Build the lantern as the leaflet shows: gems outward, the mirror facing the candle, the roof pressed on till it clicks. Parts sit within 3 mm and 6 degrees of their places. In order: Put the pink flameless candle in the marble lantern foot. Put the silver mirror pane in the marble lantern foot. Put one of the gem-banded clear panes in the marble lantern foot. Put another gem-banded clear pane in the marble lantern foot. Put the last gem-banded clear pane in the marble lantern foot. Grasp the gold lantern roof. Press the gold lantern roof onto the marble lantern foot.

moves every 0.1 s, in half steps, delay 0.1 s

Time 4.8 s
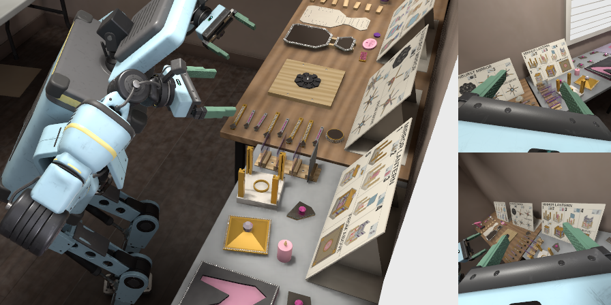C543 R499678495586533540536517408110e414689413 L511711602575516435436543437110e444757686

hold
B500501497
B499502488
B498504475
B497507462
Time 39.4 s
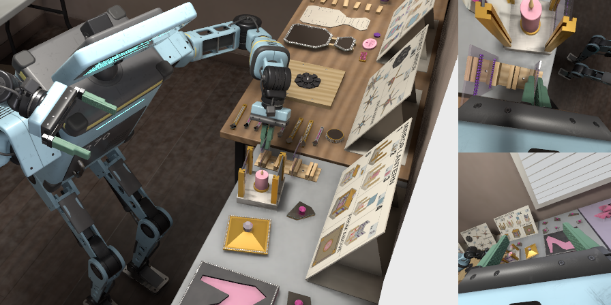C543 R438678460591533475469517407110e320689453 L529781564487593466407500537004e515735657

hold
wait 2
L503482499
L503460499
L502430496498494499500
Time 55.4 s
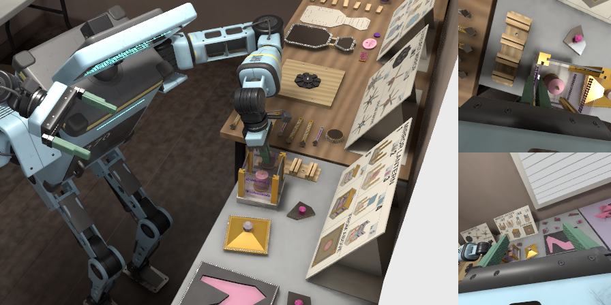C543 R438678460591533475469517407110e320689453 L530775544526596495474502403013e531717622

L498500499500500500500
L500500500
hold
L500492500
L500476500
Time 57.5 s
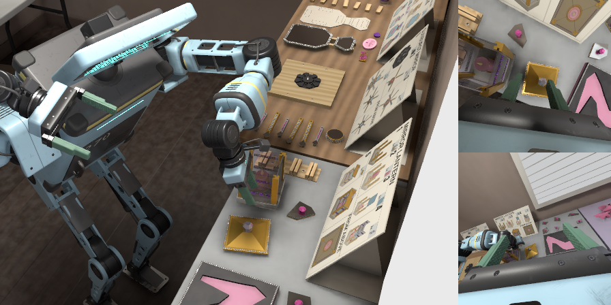C543 R438678460591533475468517407110e320689453 L517766497539592495485501401050e523708571

L497554485
L499538497
L500522500
hold
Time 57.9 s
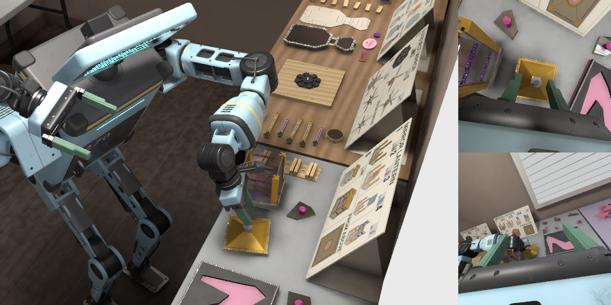C543 R439678460591533475469517407110e320689453 L516777492540591495486500401050e522715566

hold
hold
L498508495
L494518490500498500500
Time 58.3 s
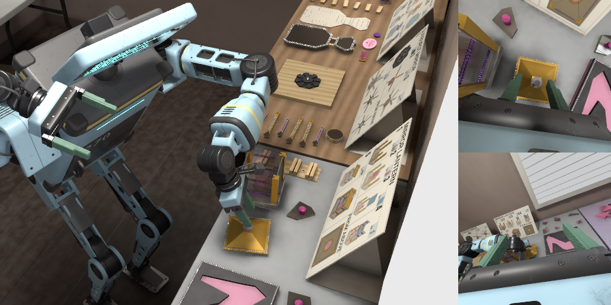C543 R438678460591533475469517407110e320689453 L516779492540591494486500401050e522715566

L494530490
L496536494e495510488
L496532498e499510497
L498518499
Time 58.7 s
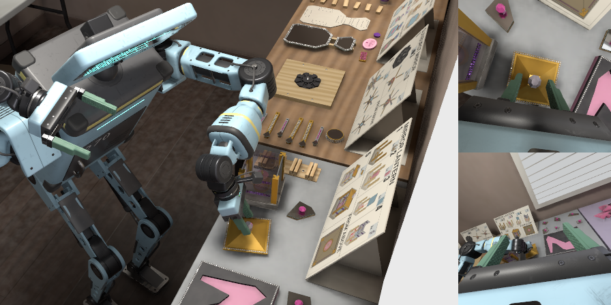C543 R438678460591533475469517407110e320689453 L515785490541591495487500401050e521718563

L500510500
hold
hold
L500500500500500500460
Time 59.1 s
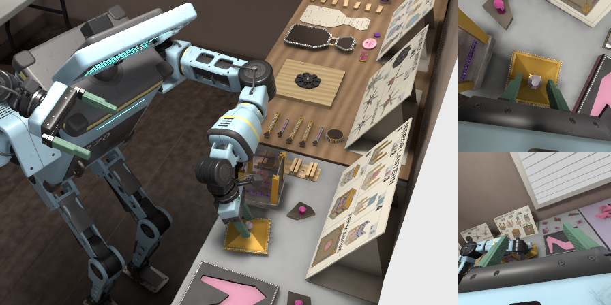C543 R438678460591533475469517407110e320689453 L515787490540591495487500401050e520719563

L500500500500500500460
L500500500500500500460
hold
hold
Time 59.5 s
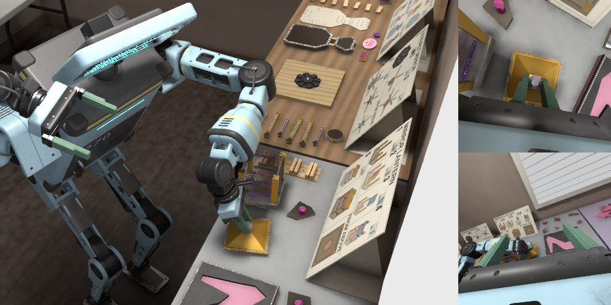C543 R438678460591533475469517407110e320689453 L515787490540591495487500401025e520719563

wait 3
L500482500
L500460500
L501430503500502500500
L499406506500504500500
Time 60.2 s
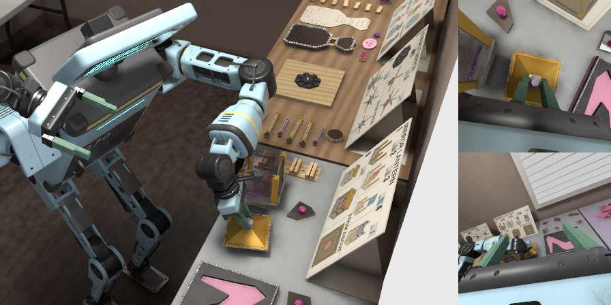C543 R439678460591533475469517407110e320689453 L515779491540591494486500401025e521715564

L499392511500506500500
L497390519500508500500e498436526
L495396536500508500500
L493408555501508498500
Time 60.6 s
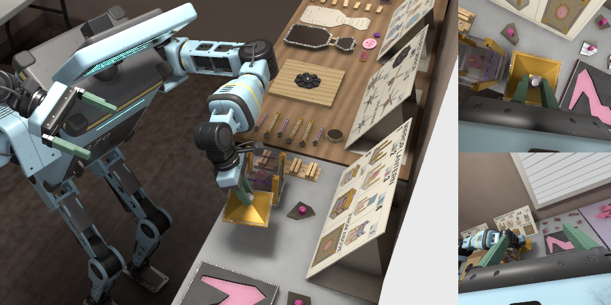C543 R439678460591533475469517407110e320689453 L514758494540591492481500402025e521706568

L492438577501508498500
L490468589500508500500
L491500583502506501500
L492520563502504501500
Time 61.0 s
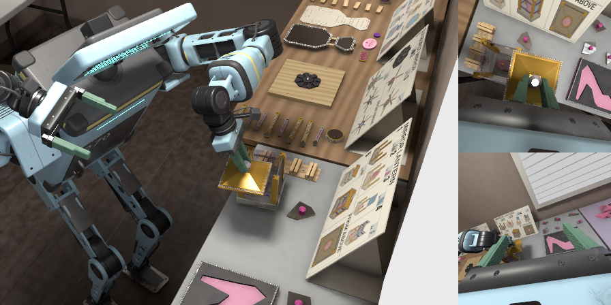C543 R438678461591533475469517407110e320689453 L513747510540591489475499403025e524698583

L494526538
L499518515
hold
hold
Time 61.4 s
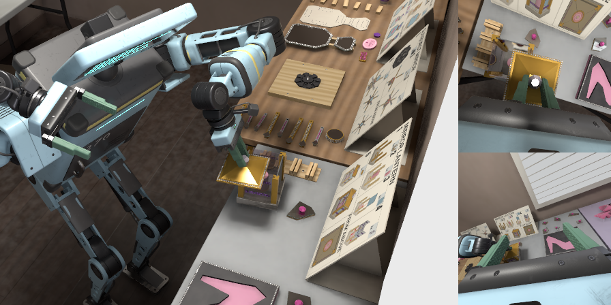C543 R439678460591533475469517407110e320689453 L512751517540591490474500403025e527701590

hold
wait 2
L506500510
L517500520
L533498537
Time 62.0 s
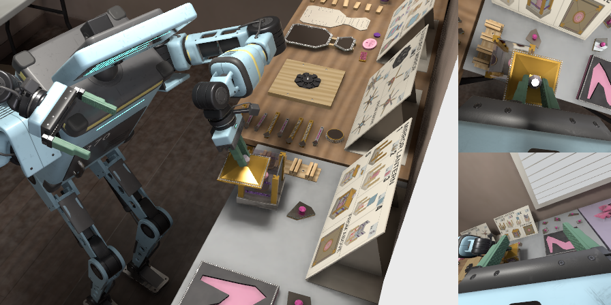C543 R438678460591533475469517407110e320689453 L514751519540591490474500403025e528701593

L545500548499500502500e509506567
L549504554
L545508552
L530516533
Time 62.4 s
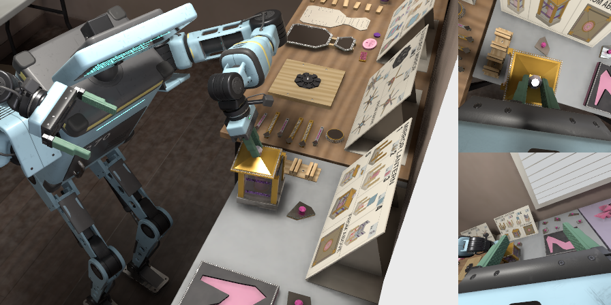C543 R439678461591533475469517407110e320689453 L522752529539591489474499403025e529703604

L515524514
L504524505
L499518502
L500508500
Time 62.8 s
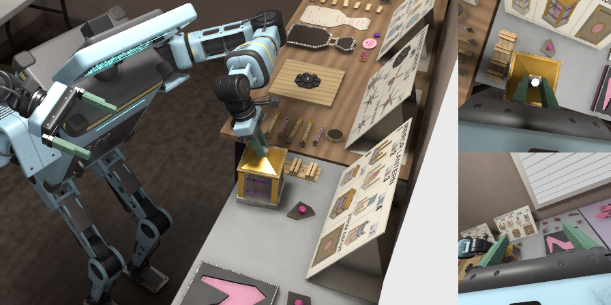C543 R438678460591533475469517407110e320689453 L525756532539591489474500403025e530706610

hold
hold
L498502499
L498506499
L500510500
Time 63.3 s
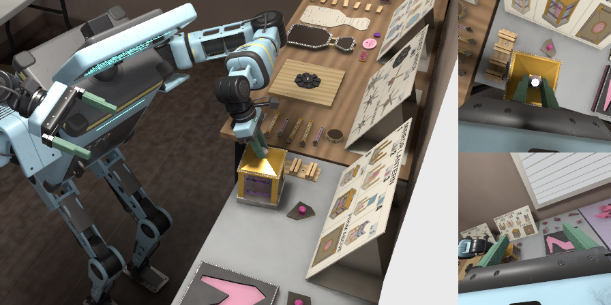C543 R438678460591533475469517407110e320689453 L525757532539591489474500403025e530707610

L500514500
L500520500
L500524500
L500530500
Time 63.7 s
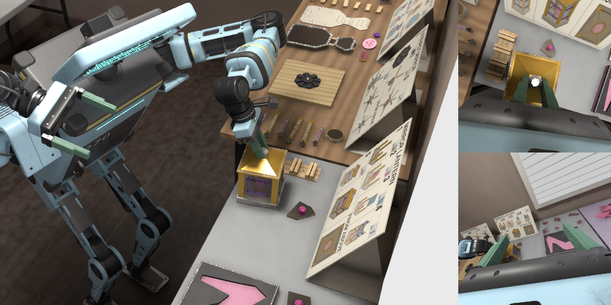C543 R438677461591533475469517407110e320689453 L525757532540591489474500403025e530707610

L500532500
L501500498500500500500
L500500500503500504500
hold
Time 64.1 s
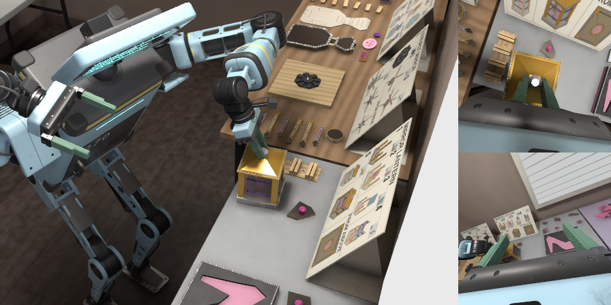C543 R438678461591533475469517407110e320689453 L525757532541590488475499403025e530708610

hold
hold
hold
L498498499501500503500
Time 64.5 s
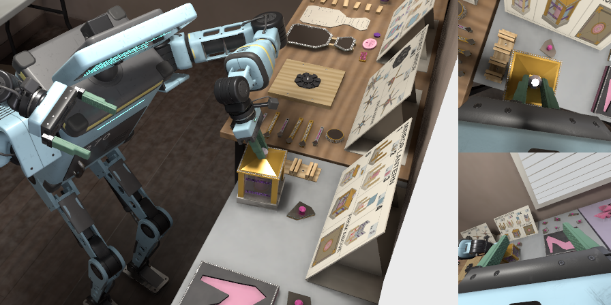C543 R438678461591533475469517407110e320689453 L525757532540591489475499403025e531708610

L498496499
hold
hold
L500500500
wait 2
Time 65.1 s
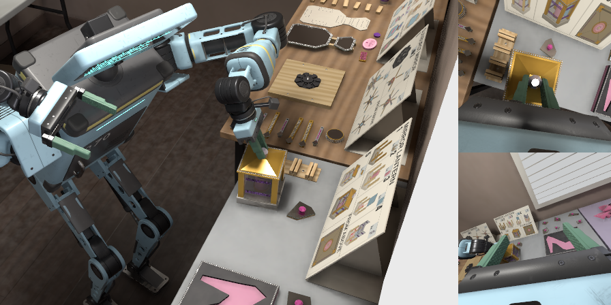C543 R438678461591533475469517407110e320689453 L525757532539591489475500403025e531708610

hold
L500500500500500500525
hold
hold
hold
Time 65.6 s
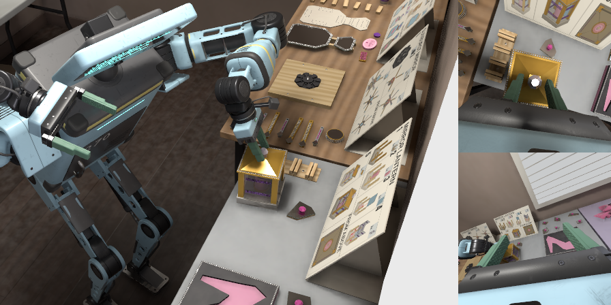C543 R438678460591533475469517407110e320689453 L525757532539591489475500403050e531708610

L500496500
L500482500
L499464502
L502440505
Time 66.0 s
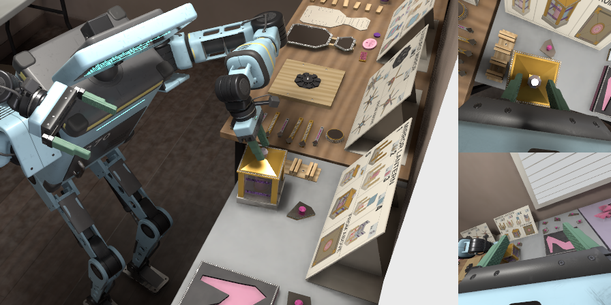C543 R439678460591533475469517407110e320689453 L525755532539591489475500403050e530707610

L507426517
L516428539
L524442559
L528466573e486500576
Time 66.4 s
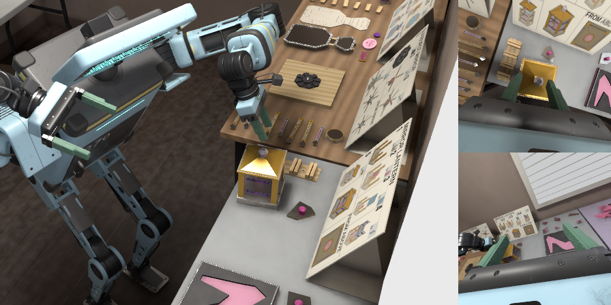C543 R438678460591533475469517407110e320689453 L528740538539591489474499403050e529702615

L528488573
L523506556
L515512537
L507512517
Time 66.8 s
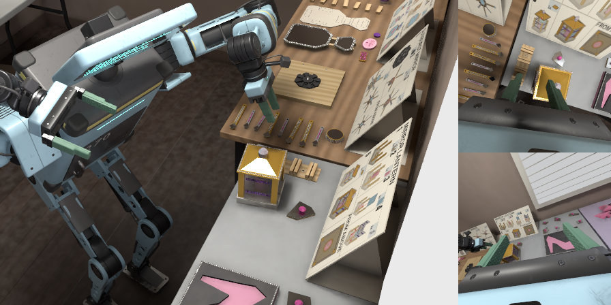C543 R438678461591533475469517407110e320689453 L533739552539591489474499403050e526706632

L502506505
hold
L502502501
hold
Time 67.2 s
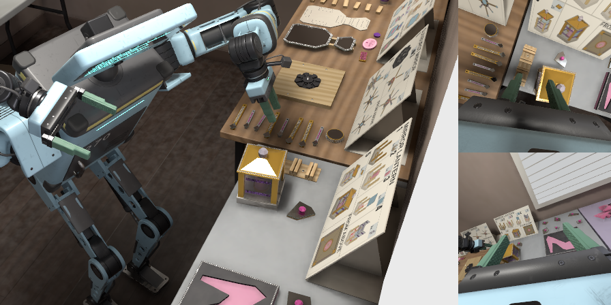C543 R438678460591533475469517407110e320689453 L534739553539591489474499403050e526706632

L500500500
hold
hold
hold
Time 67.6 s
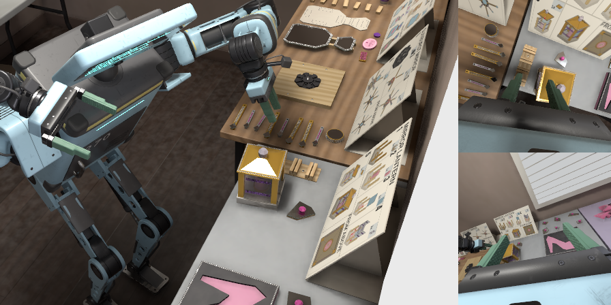C543 R438678460591533475469517407110e320689453 L534739553539591489474499403050e526706632

hold
hold
hold
hold
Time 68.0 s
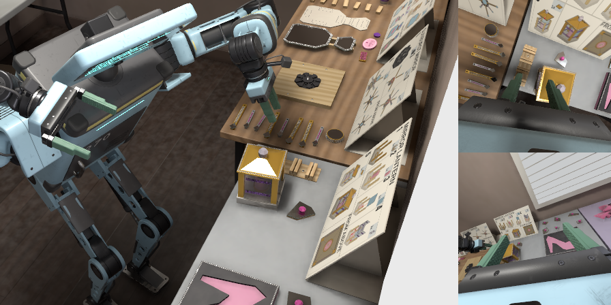C543 R438678460591533475469517407110e320689453 L534739553539591489474499403050e526706632

done
